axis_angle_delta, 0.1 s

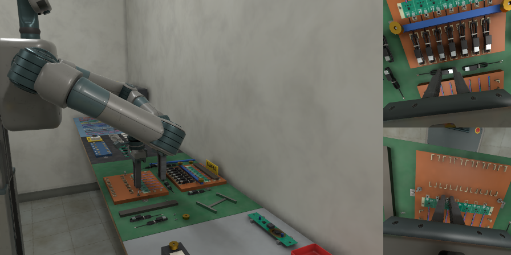R 415 10 29, 0 0 -100, -4 100 0, 13. L 550 85 22, 0 -1 -100, -1 -100 1, 33. Base. Camera 153 -1203 565, 38 90 -22, 92 -39 1

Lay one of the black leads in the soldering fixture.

right position: 0.1 -0.1 1.2; rotation: -0.03 0.13 -0.99 0.5
left position: 0.0 0.0 1.4; rotation: -0.32 -0.80 0.51 0.1; gripper: 0.0
base: 0.0 0.0 0.0
